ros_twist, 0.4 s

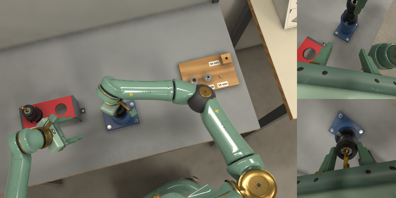R 531 -22 1004, 0 0 -100, -55 84 0, 49. L 525 150 1042, 3 -64 -77, -100 -4 -1, 66. Camera 204 16 2240, 23 -12 -97, -50 -87 -1

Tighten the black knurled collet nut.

right_twist: {linear: {x: 0.000, y: -0.001, z: 0.000}, angular: {x: 0.00, y: 0.01, z: 0.01}}
right_gripper: {position: 0.061}
left_twist: {linear: {x: 0.000, y: -0.001, z: 0.000}, angular: {x: 0.00, y: 0.00, z: 0.00}}
left_gripper: {position: 0.066}
